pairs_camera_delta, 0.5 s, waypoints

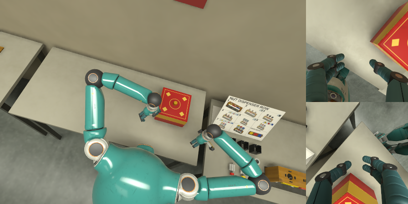R 271 248 1102, -15 43 89, -83 43 -35, 26, tips 0 -22 146, 12 21 147, -12 21 147. L -23 87 1079, -13 42 90, 92 -28 26, 60, tips 0 39 145, 12 -38 147, -12 -38 146. Base. Camera 1208, 14 -42 -89

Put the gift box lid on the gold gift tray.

R: position x=+0 y=+0 z=+0 grip=+1 thumb thumb_x=+0 thumb_y=+0 thumb_z=+0 index index_x=+0 index_y=+0 index_z=+0 middle middle_x=+0 middle_y=+0 middle_z=+0 | L: position x=-8 y=+5 z=-4 rotation rx=-0.4 ry=-0.2 rz=+0.1 grip=+1 thumb thumb_x=+0 thumb_y=+0 thumb_z=+0 index index_x=+0 index_y=-1 index_z=-1 middle middle_x=+0 middle_y=-1 middle_z=+0 | base forward=+0 left=+0 turn_left=+0.0
